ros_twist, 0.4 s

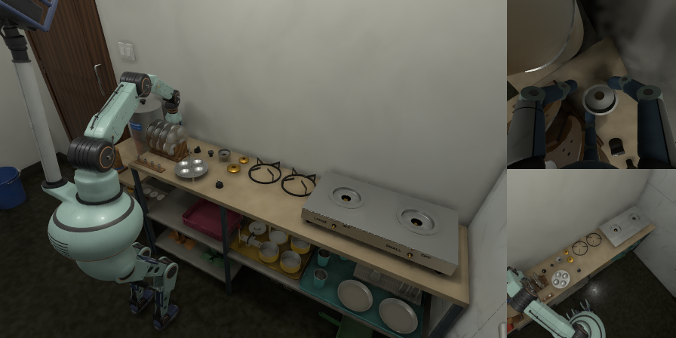R 615 230 58, 8 14 -99, 49 -87 -8, 56, tips 0 -32 145, 33 16 146, -34 17 146. Base. Camera -529 -950 917, 71 39 -58, 49 -87 1

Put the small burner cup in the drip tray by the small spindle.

twist: {linear: {x: 0.000, y: -0.005, z: 0.019}, angular: {x: 0.00, y: 0.00, z: 0.00}}
gripper: {position: 0.041}
thumb: {thumb_x: 0.000, thumb_y: 0.000, thumb_z: 0.000}
index: {index_x: 0.000, index_y: 0.000, index_z: 0.000}
middle: {middle_x: 0.000, middle_y: 0.000, middle_z: 0.000}
cmd_vel: {linear: {x: 0.000, y: 0.000}, angular: {z: 0.000}}
